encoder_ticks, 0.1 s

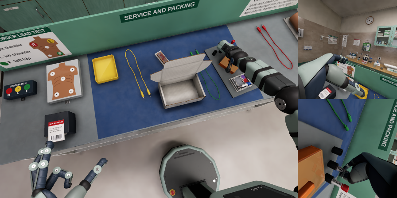R joints 100 -1 -7 47 6 5 -53, 774 -285 63, 45 -64 -62, 82 58 -1, 1, tips 13 29 104, 13 49 105, 6 37 55, -8 34 49. L joints 170 -15 -95 128 -84 2 40, 362 402 497, 83 -36 -42, -50 -82 -29, 81, tips 13 11 103, 20 -89 104, 5 -89 105, -8 -33 56. Torso joints 742. Base. Camera 350 261 779, 29 -5 -95, -24 -97 -2
3184,2033,1972,2579,2118,2108,1446,1,13,29,104,13,49,105,6,37,55,-8,34,49,3982,1876,963,3508,1095,2073,2498,81,13,11,103,20,-89,104,5,-89,105,-8,-33,56,742,0,0,2048

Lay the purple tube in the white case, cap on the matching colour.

3230,2030,1971,2618,2115,2101,1445,0,14,38,101,15,39,102,6,38,53,-8,35,47,3982,1876,963,3508,1095,2072,2497,81,13,10,103,20,-89,104,6,-89,105,-8,-33,56,742,0,0,2048
